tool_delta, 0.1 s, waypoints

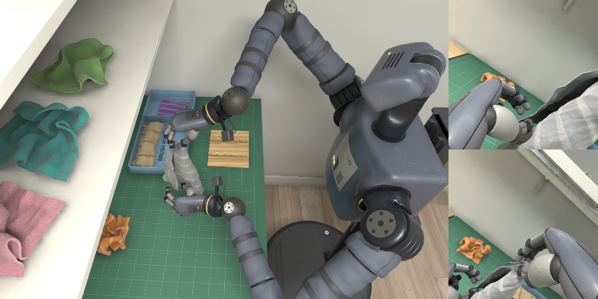R -134 702 584, -34 94 -2, -94 -34 -6, 0, tips 15 43 123, 23 56 125, 6 56 124, -10 43 56, -22 42 51. L -157 876 554, -47 34 81, 86 0 50, 14, tips 16 -34 124, 24 -62 125, 6 -62 125, -10 -40 65, -21 -39 59. Base. Camera 1840, 0 78 63, 100 0 0

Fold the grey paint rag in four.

R501500500t500506498i499496499m500497499r500500500l501499500 L498500501499499501496t499499500i500502499m500502499r500500501l500500500 B500500500
